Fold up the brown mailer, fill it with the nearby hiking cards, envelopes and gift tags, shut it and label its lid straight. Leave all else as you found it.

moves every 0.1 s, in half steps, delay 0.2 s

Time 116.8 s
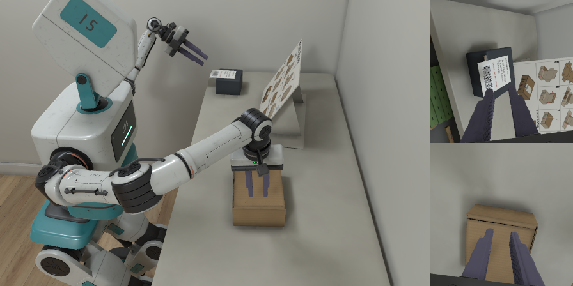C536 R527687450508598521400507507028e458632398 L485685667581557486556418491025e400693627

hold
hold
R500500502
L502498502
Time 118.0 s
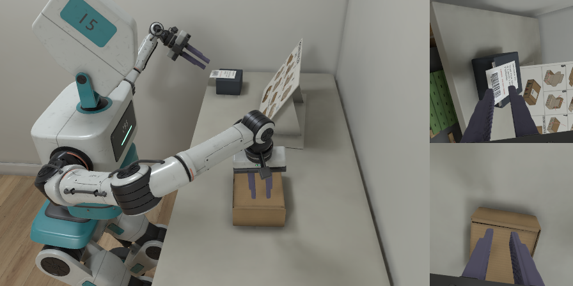C536 R527688450508598520400507507028e458632398 L490697667581557487557418491025e399697625

L532518495500500500475e510502500
L520492497
L506478498
L500478500
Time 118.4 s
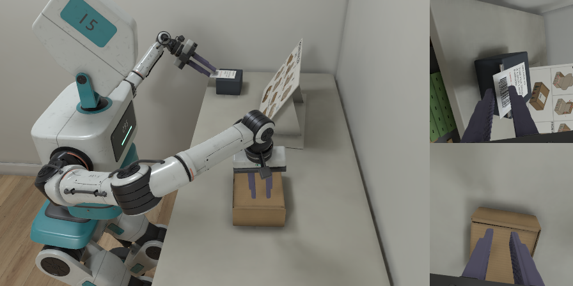C536 R527687450508598520400507507028e458632398 L496699666581557487556418491003e400699624

L496492500
L500492500
L498500500
hold
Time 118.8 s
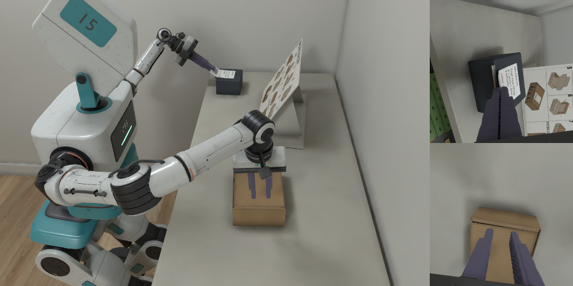C536 R527688450508598520400507507028e458632398 L496697666581557487557418491000e401697625

L500500500
L504482500
L508460498e514482512
L510436498e521470519
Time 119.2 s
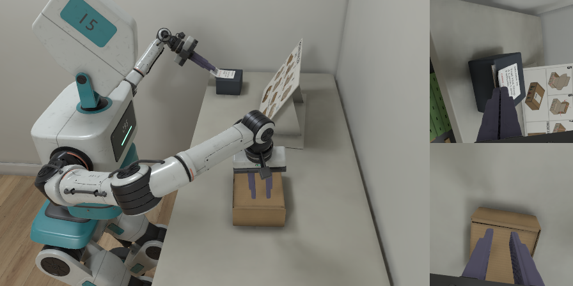C536 R527687450508598520400507507028e458632398 L496696666581557487556418491000e401696626

L510420498e527458523
L508420498e525456521
L506430498e521460517
L504460498
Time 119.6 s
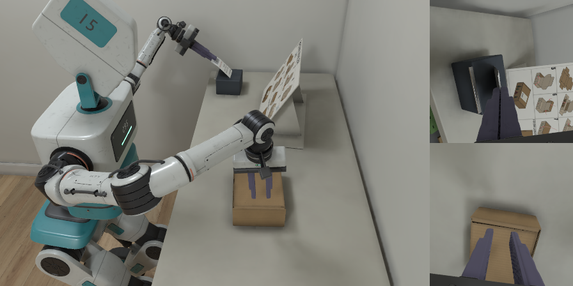C536 R527687450508598520400507507028e458632398 L498678666581557487557418491000e406688630

hold
hold
L500500500
hold
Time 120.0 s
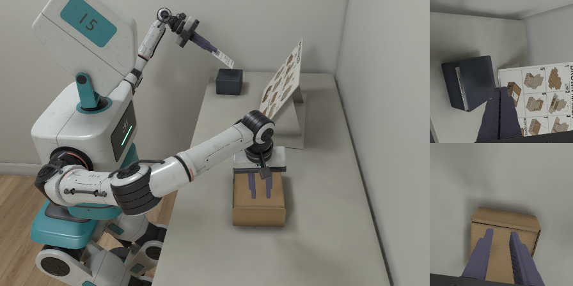C536 R527688450508598520400507507028e458632398 L498675666581557487557418491000e407685631

hold
hold
hold
hold
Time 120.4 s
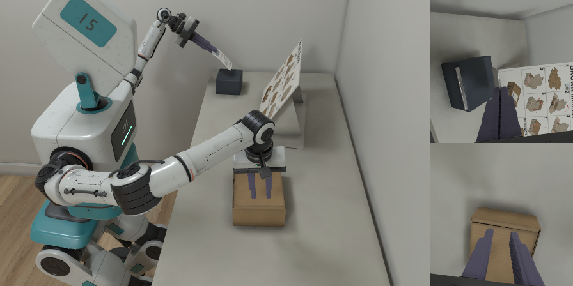C536 R527688450508598520400507507028e458632398 L498675666581557487556418491000e407685631

L507498464498496504500
L517496427498494510500
L524492399498492512500e496506498
L526492385495490514500e504500500
